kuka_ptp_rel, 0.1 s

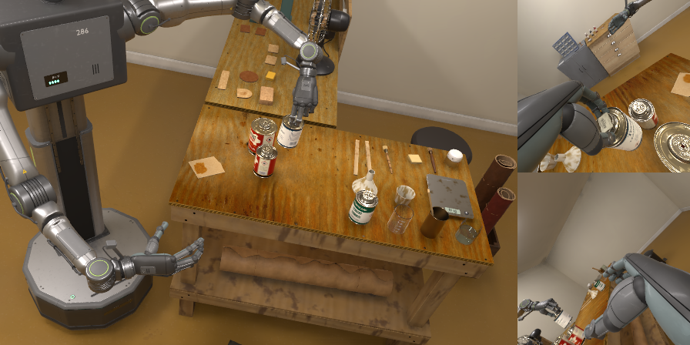R joints 36 0 55 95 -68 -4, 683 64 1105, -42 91 0, 91 42 5, 105, tips 18 -5 148, 25 117 150, 5 117 149, -15 118 145, -33 118 125. L joints -13 86 82 123 -58 -68, 445 702 1127, 1 0 -100, -74 67 -1, 36, tips 19 -28 148, 28 -83 149, 8 -83 149, -12 -51 67, -26 -49 61. Torso joints 936. Camera 1425 -418 2250, -51 51 -70, 60 79 14

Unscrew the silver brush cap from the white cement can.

R: GRIP(105.0)
L: PTP_REL {A1 0.99, A2 -2.48, A3 -1.25, A4 -2.23, A5 -0.80, A6 -0.97}
L: GRIP(21.1)
